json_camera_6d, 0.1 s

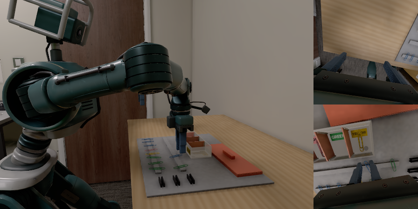R 83 150 721, 3 99 16, 23 15 -96, 22. L -81 -17 1094, 2 99 16, 16 16 -98, 110. Base. Camera 305, -2 -99 -16
{"right": {"position": [0.083, 0.150, 0.721], "rotation": [0.972, -0.062, 0.228, 0.235, 0.149, -0.961], "gripper": 0.022}, "left": {"position": [-0.081, -0.017, 1.094], "rotation": [0.987, -0.047, 0.151, 0.156, 0.158, -0.975], "gripper": 0.110}, "base": [0.000, 0.000, 0.000]}

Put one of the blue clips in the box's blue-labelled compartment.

{"right": {"position": [0.084, 0.153, 0.722], "rotation": [0.965, -0.065, 0.253, 0.260, 0.143, -0.955], "gripper": 0.022}, "left": {"position": [-0.081, -0.017, 1.094], "rotation": [0.987, -0.047, 0.151, 0.156, 0.158, -0.975], "gripper": 0.110}, "base": [0.000, 0.000, 0.000]}
